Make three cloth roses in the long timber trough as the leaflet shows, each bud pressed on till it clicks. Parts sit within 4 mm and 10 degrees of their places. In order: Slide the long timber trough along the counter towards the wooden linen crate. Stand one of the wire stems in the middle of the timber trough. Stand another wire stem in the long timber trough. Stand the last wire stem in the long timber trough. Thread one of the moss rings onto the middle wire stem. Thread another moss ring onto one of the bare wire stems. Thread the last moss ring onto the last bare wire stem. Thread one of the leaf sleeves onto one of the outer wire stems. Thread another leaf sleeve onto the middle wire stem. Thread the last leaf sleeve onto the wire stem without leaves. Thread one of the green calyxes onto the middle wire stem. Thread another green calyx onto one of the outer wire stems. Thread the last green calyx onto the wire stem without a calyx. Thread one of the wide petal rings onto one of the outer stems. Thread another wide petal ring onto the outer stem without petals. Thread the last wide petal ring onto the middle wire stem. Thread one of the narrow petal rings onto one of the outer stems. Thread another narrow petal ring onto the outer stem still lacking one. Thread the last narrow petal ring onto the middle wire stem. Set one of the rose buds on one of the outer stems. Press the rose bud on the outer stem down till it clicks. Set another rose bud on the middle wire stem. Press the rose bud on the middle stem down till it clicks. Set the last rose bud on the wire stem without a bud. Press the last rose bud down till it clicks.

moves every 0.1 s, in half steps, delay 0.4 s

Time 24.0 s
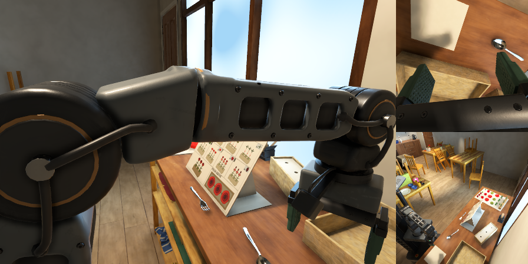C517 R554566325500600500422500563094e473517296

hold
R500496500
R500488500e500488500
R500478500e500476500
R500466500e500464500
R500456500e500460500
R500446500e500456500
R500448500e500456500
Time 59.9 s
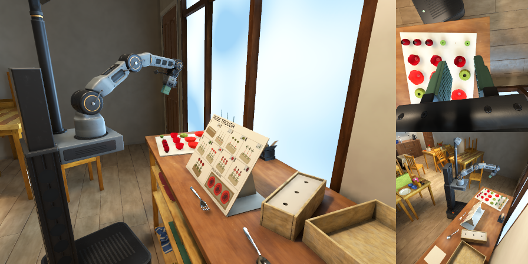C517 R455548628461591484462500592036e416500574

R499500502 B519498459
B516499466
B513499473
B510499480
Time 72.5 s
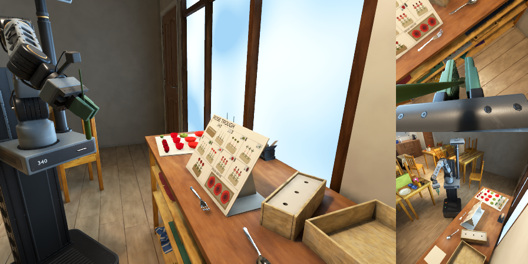C517 R434533396576564490487500401013e346475465

B549500503
B557500502
B563500502
B566501502
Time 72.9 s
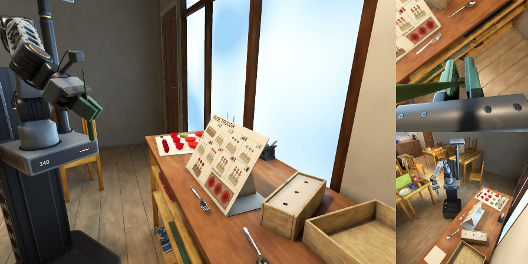C517 R442533391576564490487500401013e354475460

B566501502
B562500501
B556500499
B548500500
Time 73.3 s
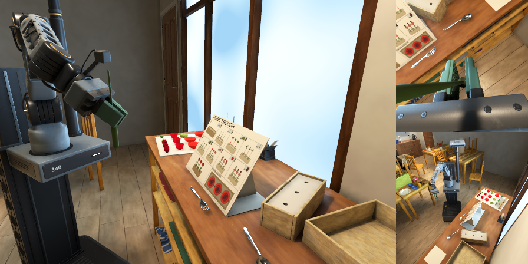C517 R465533378576564490488500401013e376475446

B537500501
B525500500
B512500501
B504500504
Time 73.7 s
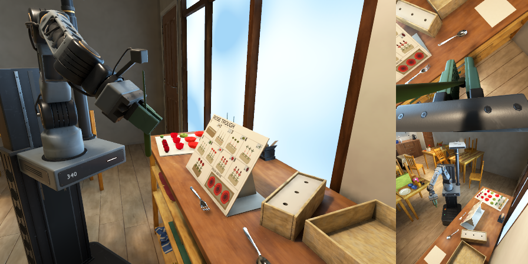C517 R485533365576564491488500401013e396475434

B502500513
B506500524
R503502501 B509501536
B512501545
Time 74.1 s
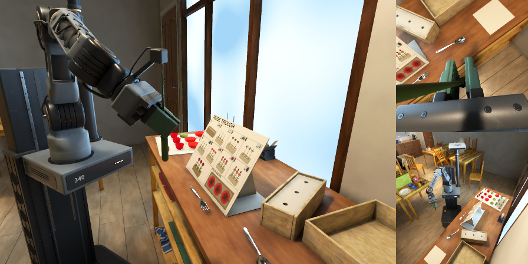C517 R491533362576564491488500401013e402475430

R501498502 B514501554
R503498501 B516501561
B518501568
B520502574
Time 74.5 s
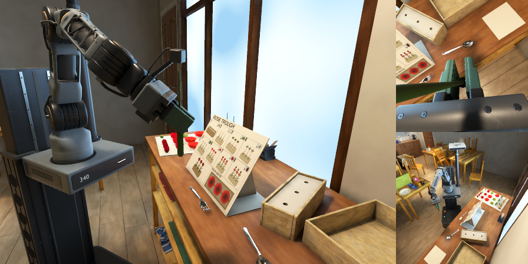C517 R503533373577564498498500400013e408475432

R500500502 B521502579
B522502581
B522502582
B522502583
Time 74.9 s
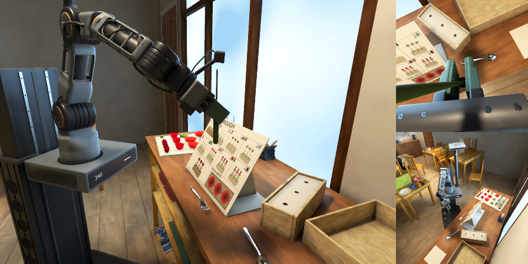C517 R525533397576564513517500401013e420475437

B522502581
B522502578
B521502575
B519502570
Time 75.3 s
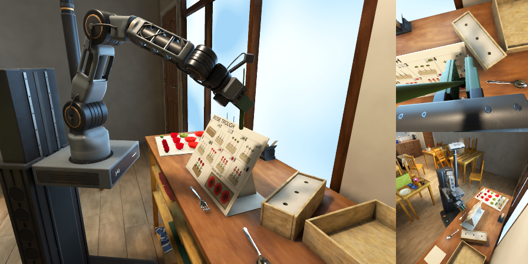C517 R543533429571564528537500407013e430475444

B517502563
B515501555
R499500497 B513501547
B510501538
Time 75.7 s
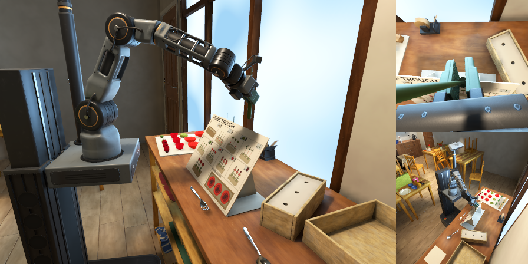C517 R555533466563564544557500418013e442475456

R499498497 B507501530
B504501519
B503501509
R500500496 B506501502
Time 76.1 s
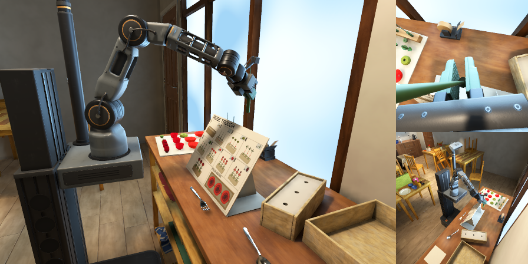C517 R558533494555564554570500429013e449475467

B512501499
B513501498
R504502502
hold
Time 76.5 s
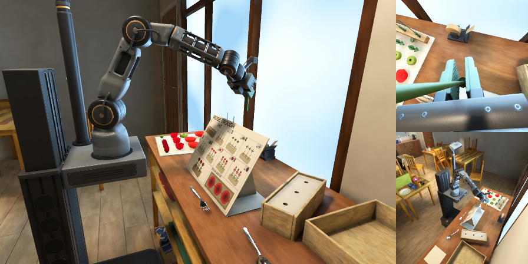C517 R559532500553564556573500431013e451475469

hold
hold
hold
hold
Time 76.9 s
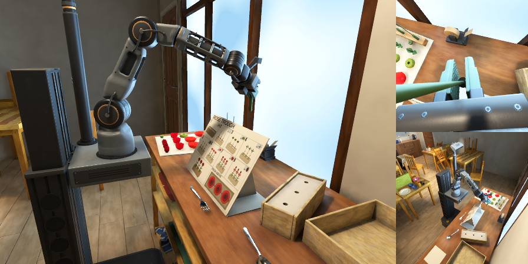C517 R562533500553564555572500431013e454475470

hold
hold
hold
hold
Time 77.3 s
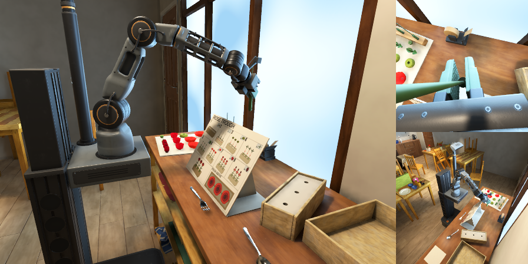C517 R562533500553564555572500431013e454475470

R502510479 B500500500
R506520454500502500500
R512528425
R516526406500502500500
R518522394500504500500
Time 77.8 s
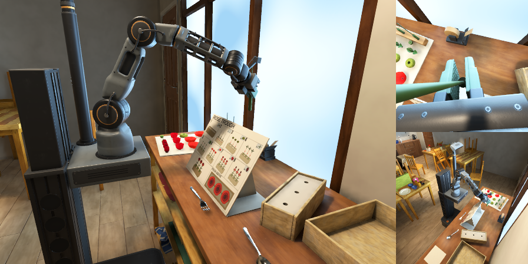C517 R562533500553564555572500431013e454475470

R517516391
R517510391500504500500
R519506392
R519504392
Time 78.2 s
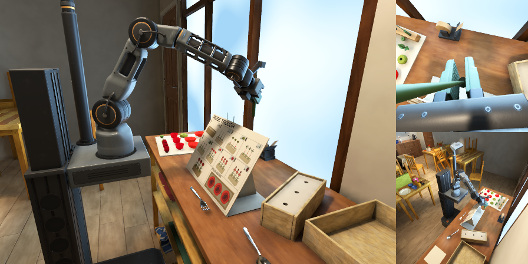C517 R565538484554564555571500430013e458478464

R519506392500504500500
R517514391
R517524396498504499500
R517540400498504499500
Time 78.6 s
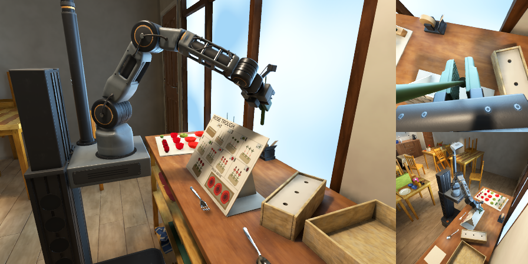C517 R569540461555564554570500428013e464482455

R516554409500504500500
R513572423500504500500
R510588438500504500500
R508598455500504500500
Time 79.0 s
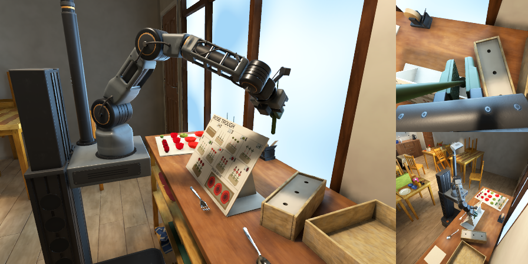C517 R572544439556564552568500427013e470490445

R507602465500504500500
R510600473498504499500
R510592481
R515572490500502500500
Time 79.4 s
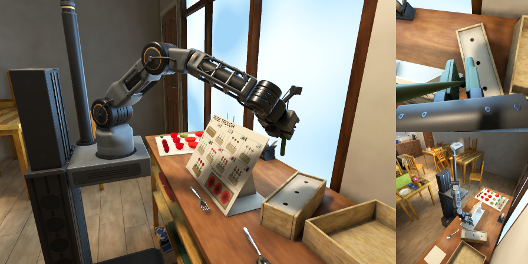C517 R574560423557564551567500425013e476502436

R516548499500502500500
R512524504
hold
hold
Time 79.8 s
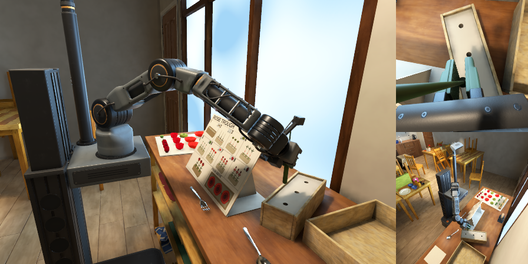C517 R576580418558564550565500424013e481514432

hold
R498500499
R496500495
hold
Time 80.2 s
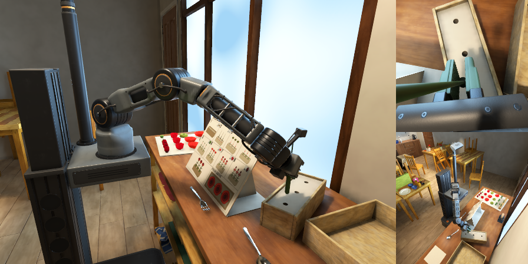C517 R578585419559564549564500424013e482516432

hold
hold
R516500513
R530500525
R542502536
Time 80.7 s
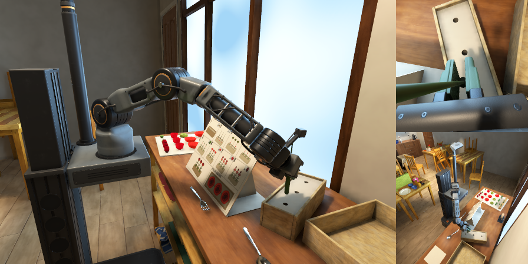C517 R578585418558564549565500424013e482516432

R547500540
R546502538
R540510532
R525520520
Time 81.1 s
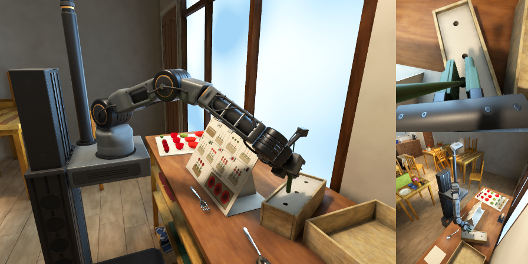C517 R582585421558565549565500424013e484519434

R514524512
R506516506
hold
hold
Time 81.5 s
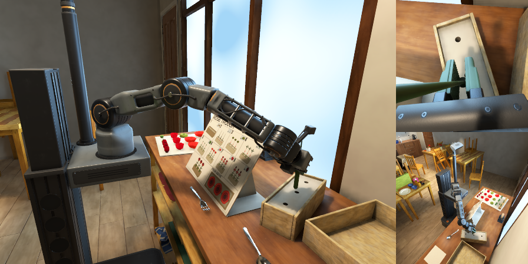C517 R591586429558565549565500424013e488526437

hold
R498502499
R498506499
R498508499
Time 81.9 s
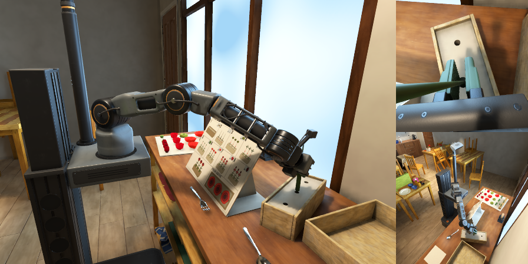C517 R592589430559564549564500424013e489528437

R500508500
R500508500
R500510500
R500510500
R500510500
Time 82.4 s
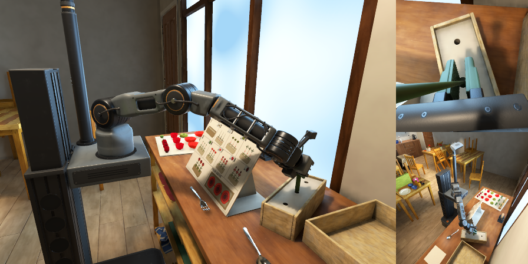C517 R591590430559564549564500424013e489529437

R500506500
hold
R500500500
hold
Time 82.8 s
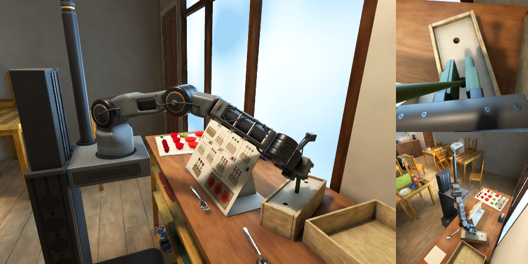C517 R592592430559564549564500424013e489530437

hold
R500514500
R500528500
R500534500
R500530500
R500524500
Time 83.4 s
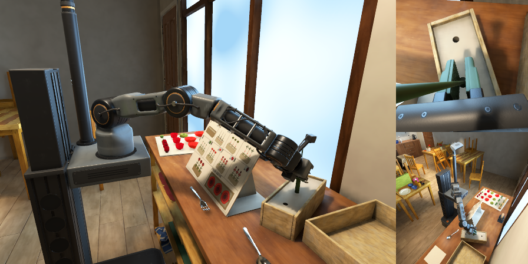C517 R591594430559564549565500424013e490531437

R500520500500500500523
hold
R500504500
hold
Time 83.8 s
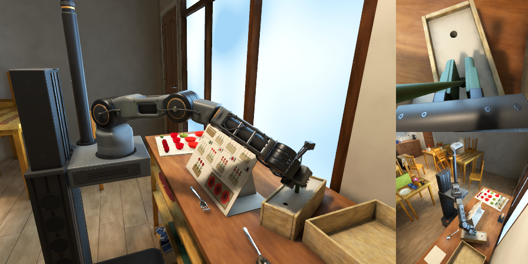C517 R591600430558565549565500424013e490536437

hold
hold
hold
hold
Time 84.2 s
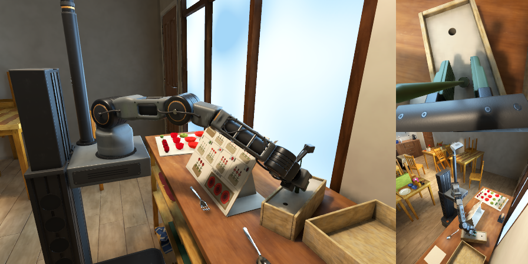C517 R592602430558564549565500424036e490537437

R482488486
R467476473
R459458467
R462444473
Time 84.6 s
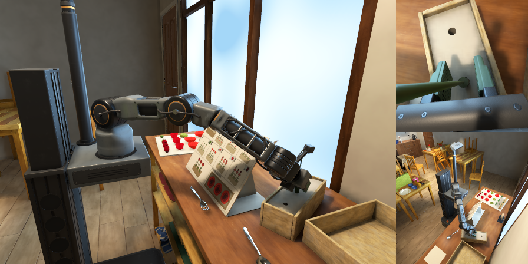C517 R592602430558564549565500424036e490537437

R471414487
R479390498
R488372510
R494368515
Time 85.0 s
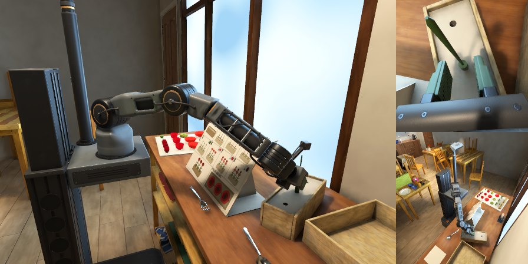C517 R584594424559564549564500423036e486525434

R497366519
R496370525
R491386552502498501500
R484410582499496502500
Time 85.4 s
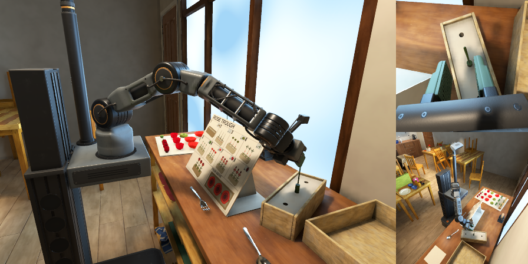C517 R581569425559564549564500423036e480508437

R478450610498494504500
R475482625498494504500
R474500631498494504500
R475500634496492503500
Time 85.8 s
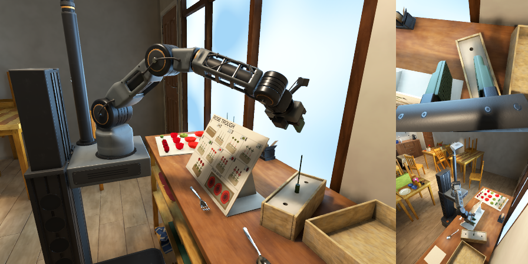C517 R579545435558565550565500424036e474495444

R472500634496492503500
R474502631495492504500
R474502631497492505500
R473500633498492504500
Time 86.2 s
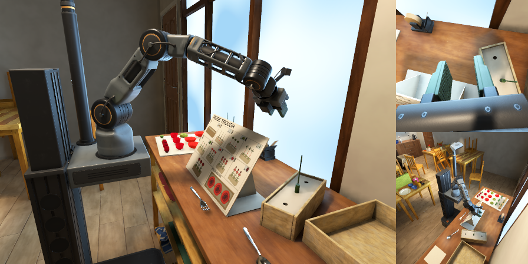C517 R574543462554567551569500427036e468485457

R473500633498494504500
R474500631496494503500
R476500632496492503500
R475500634496492503500
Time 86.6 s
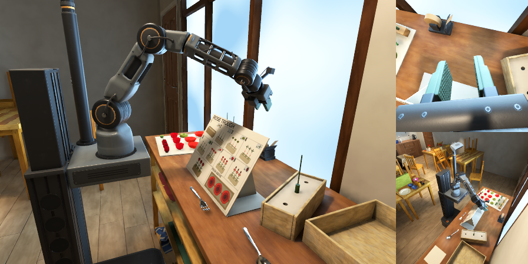C517 R569543490549570552572500431036e463480467

R476500632498494504500
R476500632498494504500
R476500632496492503500
R475498634496492503500
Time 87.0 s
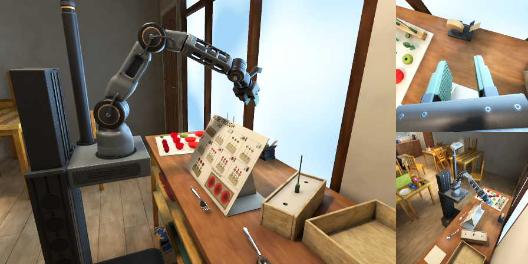C517 R563543518546572552576500434036e461479477

R473498633496492503500
R474502631499494502500
R475512629499494502500
R477528621499494502500
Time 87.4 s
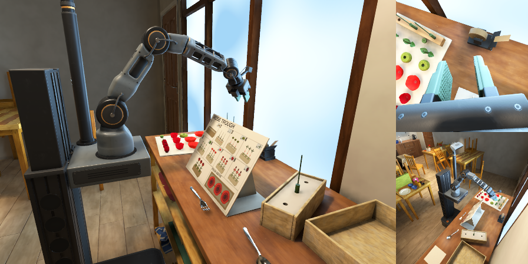C517 R558543546541574552579500438036e462482487

R483566593497494501500
R491604561
R494626533
R497634519
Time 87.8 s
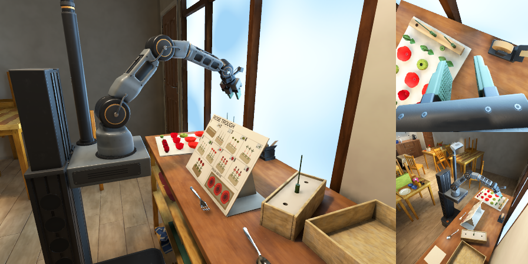C517 R552546572538576553581500442036e464489499

R498634512
R500632513
R504618518
R508600520
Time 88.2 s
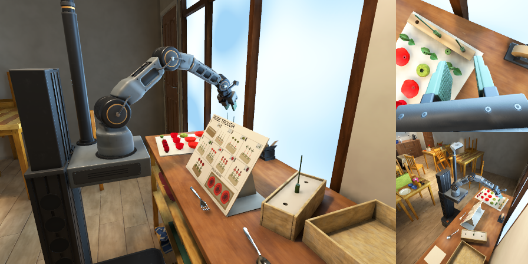C517 R550570582537577553582500443036e469499507

R513572523500500500500
R513546523
R509520516
R503506506
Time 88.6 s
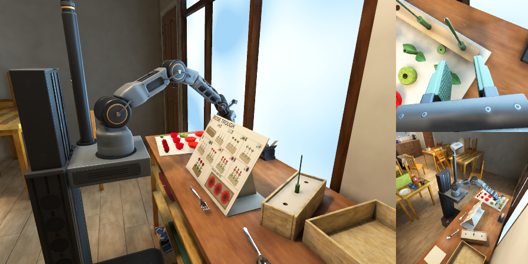C517 R551595586537576553582500443036e475513513

hold
hold
R510504515
R519510528
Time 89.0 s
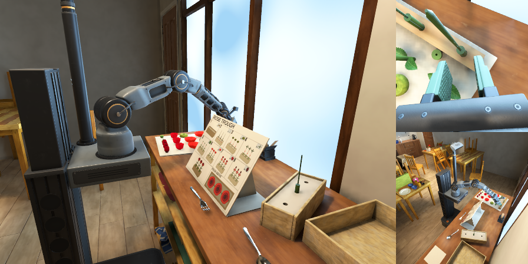C517 R553601589537577553582500443036e477520516

R524518535
R524520535
R520524526
R513524518
R506516510
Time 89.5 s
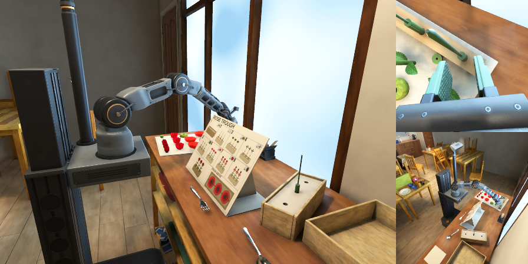C517 R555602593537577553582500443036e478528518

hold
hold
R501500498500500500464
hold
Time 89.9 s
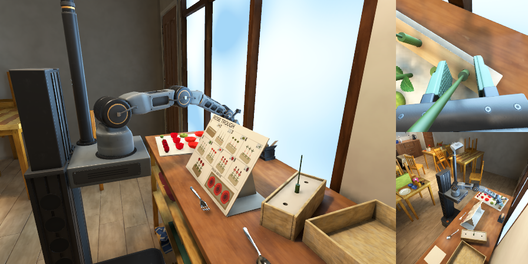C517 R558607598537577553582500443036e479539519

hold
hold
hold
hold
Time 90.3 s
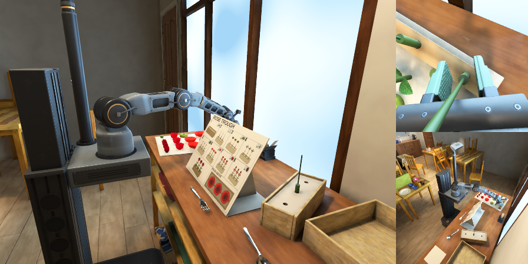C517 R559607598537577553582500443036e479541520

hold
hold
hold
hold
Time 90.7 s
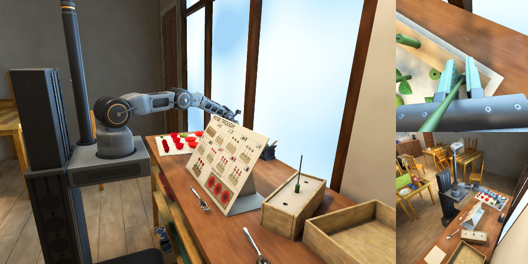C517 R559607598537577553582500443013e479541519

R500476500
R500452500
R499432497
R498428492
R494422477500498500500
R490422459500494500500
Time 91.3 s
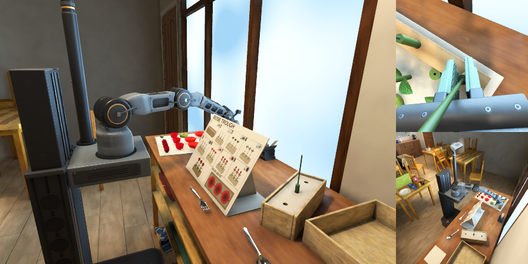C517 R559604598537577553582500443013e479537519

R486420441500492500500
R485420431499490502500
R482420423499490502500
R481422420499490502500
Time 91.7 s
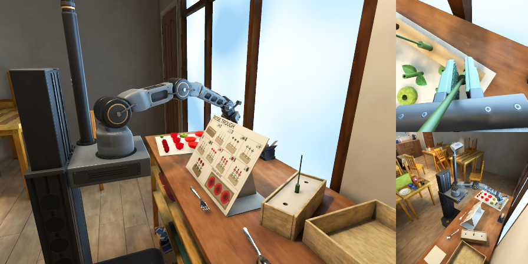C517 R558589595536576553583500444013e477521516

R482422418500490500500
R481422420500490500500
R481424420499488502500
R483424421499488502500
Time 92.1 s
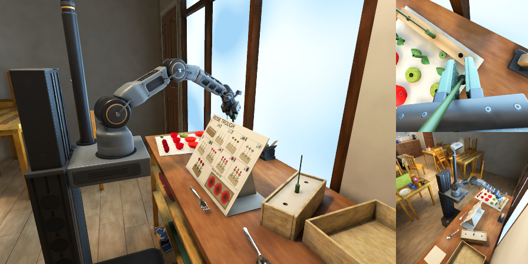C517 R555573581533576556586500449013e473501505

R483424421500490500500
R483424421500490500500
R482424423499490502500
R485430426499490502500
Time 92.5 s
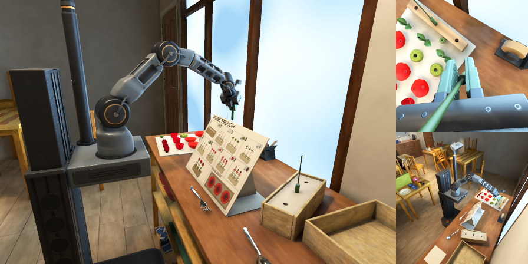C517 R551556564528576558590500456013e466488494

R488444442500492500500
R492462460500494500500
R497480480
hold
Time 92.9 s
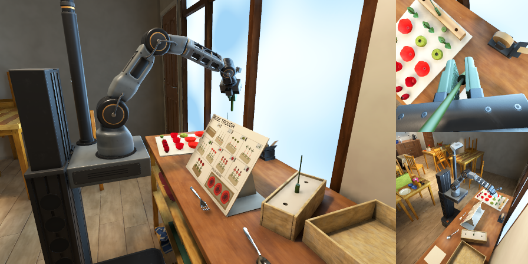C517 R547540548524576560593500462013e458479485

hold
hold
B497500500
B489500500
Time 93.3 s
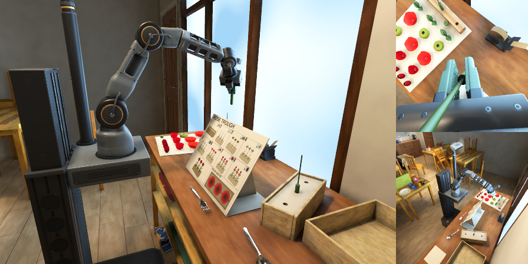C517 R546533540522576560594500465013e456477482

B476500500
B463500500
B453500500
B444500499
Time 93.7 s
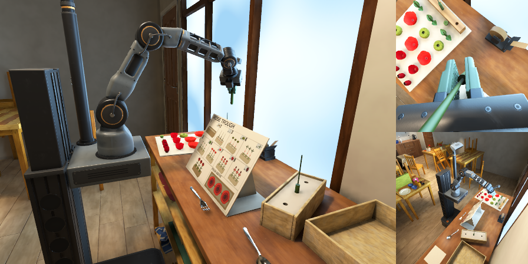C517 R546534540522577560594500465013e454477481

B438500499
B433500499
B433500499
B435500499
